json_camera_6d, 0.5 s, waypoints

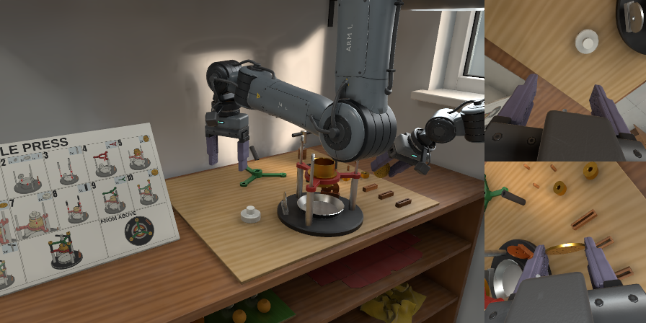R 406 20 1057, -41 51 75, 91 28 31, 52. L -36 1 913, 1 93 36, 87 17 -46, 74. Base. Camera 505, -1 -93 -36
{"right": {"position": [0.406, 0.020, 1.057], "rotation": [0.049, -0.812, 0.582, 0.909, 0.278, 0.310], "gripper": 0.052}, "left": {"position": [-0.036, 0.001, 0.913], "rotation": [0.488, -0.318, 0.813, 0.873, 0.168, -0.459], "gripper": 0.074}, "base": [0.000, 0.000, 0.000]}

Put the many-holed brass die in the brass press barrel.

{"right": {"position": [0.302, -0.050, 1.016], "rotation": [0.667, -0.131, 0.734, 0.501, 0.808, -0.311], "gripper": 0.042}, "left": {"position": [-0.036, 0.001, 0.913], "rotation": [0.488, -0.317, 0.813, 0.873, 0.168, -0.458], "gripper": 0.074}, "base": [0.000, 0.000, 0.000]}
